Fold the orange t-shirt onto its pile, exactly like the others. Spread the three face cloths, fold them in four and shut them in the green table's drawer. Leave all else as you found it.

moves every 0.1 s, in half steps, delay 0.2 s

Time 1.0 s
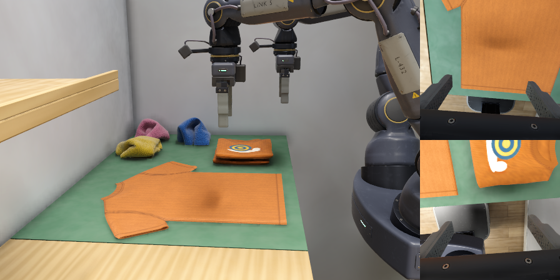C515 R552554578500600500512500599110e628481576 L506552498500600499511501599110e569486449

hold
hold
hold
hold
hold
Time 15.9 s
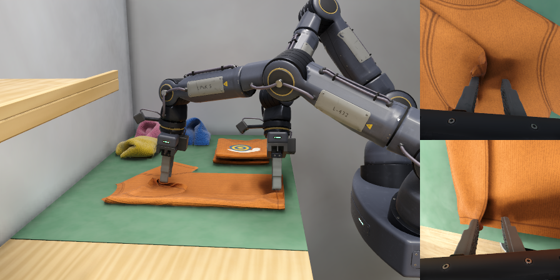C515 R537596505495592460510540591033e577493577 L467597531484599502512500599033e540526486

R506452530521500498500 L510448513
R505464522517500500500 L508460510
R503480512511500500500 L504478505
L502492499
hold
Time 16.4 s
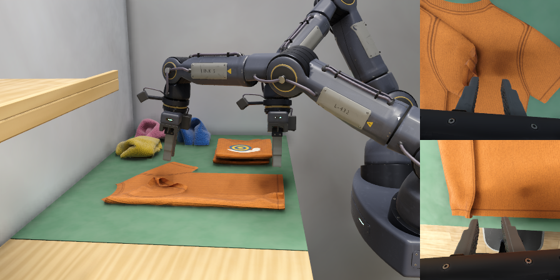C515 R537584513497597478511523597033e586487574 L469584536483599502512500599033e542524489

hold
R502498499
hold
R501498508502500499500 L509498490
R502498525504500500500 L521498472
R502496542505502502500 L535496453499500498500
R503494555507502501500 L545498441498500496500
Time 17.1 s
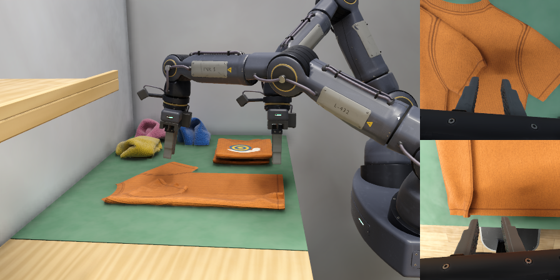C515 R538583515497598480511520597033e587486574 L469584535484599502512500599033e543523488

R500492565507500501500 L552498431498500496500
R501492571509500501500 L556498425500500496500
R501494573509500501500 L560498424500500494500
R500494574510500503500 L564500422
R498494570510500503500 L564498429498500494500
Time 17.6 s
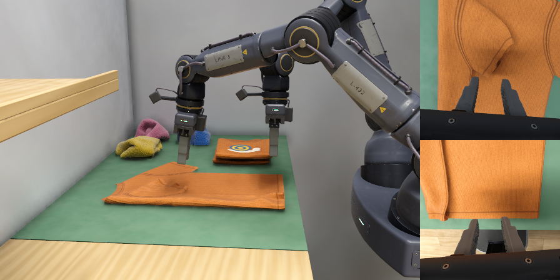C515 R537582530496599485511515598033e595485578 L481583520486599502512500599033e550504474

R496496564509502501500 L564498435498500494500
R492496559507502501500 L564500444500500494500
R489498552507500501500 L567502451500500494500
R482498546508500503500 L568504460498500494500
R473500545e488508513 L573512462498500494500
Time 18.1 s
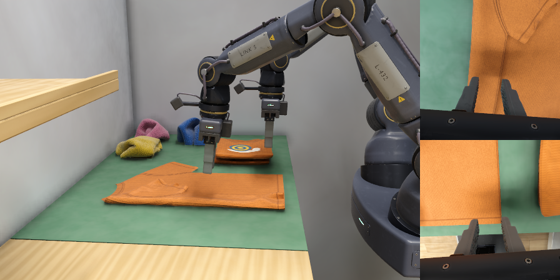C515 R536581548495600493512508599033e601484581 L497584502490600501512500599033e560492459

R465500547505500502500 L576518465500500494500
R458500545506500504500 L580522463500500494500
R451500544506500504500 L581526465500500494500
R447502539506500504500 L576528469500500494500
R443502536 L567528473498500494500
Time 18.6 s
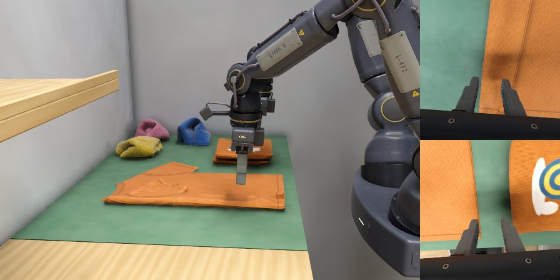C515 R528581561492600498512503599033e598486584 L517588492495600500512500599033e570485451

R442502528504500505500 L556528477498500496500
R444502521502500506500 L544526486
R441504515502500506500 L531522496501500497500
R438506512501500508500 L521522509
R434508507501500508500 L515522526
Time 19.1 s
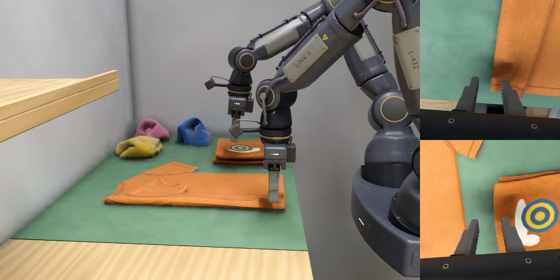C515 R513582569489599501512500599033e588490585 L533595486499600500512500599033e575483447

R436508507501500508500 L512518540
R438512506 L510512546
R446512505 L509506544
R451514501501500502500 L507502545
R452516500 L509500548
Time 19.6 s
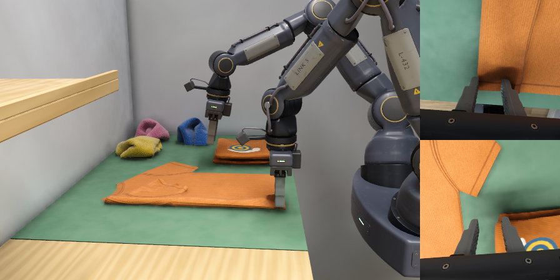C515 R495585572484599502512500599033e576497585 L537601493500600500512500599033e572484453

R457518500 L508500551500500500500
R461518501 L507498553
R467516498 L508496557
R469516498 L508488563
R469516498 L510480572
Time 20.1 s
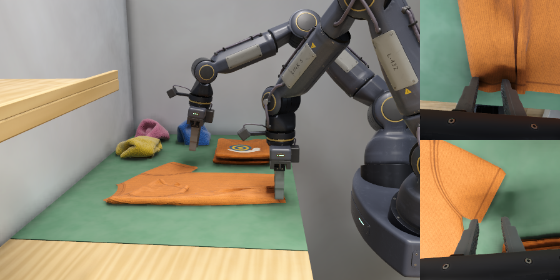C515 R483589572484599502511500599033e565505583 L538601506500600500512500599033e570486462

R471516499 L508476574
R476516499 L507476571
R484518498 L507482566
R490518496 L509494559e491518536
R494518496 L507508553
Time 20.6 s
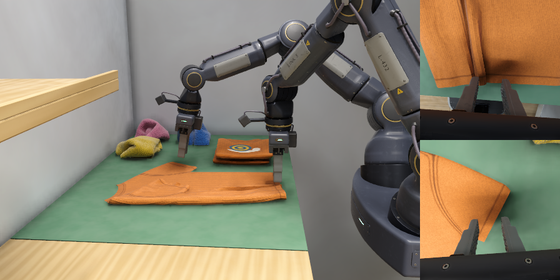C515 R475594572484599502512500599033e558512581 L540596525500600500512500599033e571488473

R497520497 L507520549
R499520498 L506526543
R499516498 L505526533
R501510497 L505518522
L504508509
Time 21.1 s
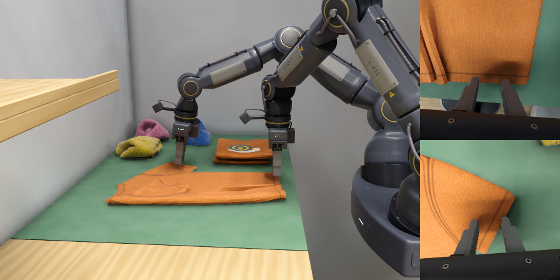C515 R473600572483599502512500599033e556515580 L541599539500600499512501599033e569493483

R501498497
hold
R501498497
hold
L500498496500500500508
L498486484500498500500
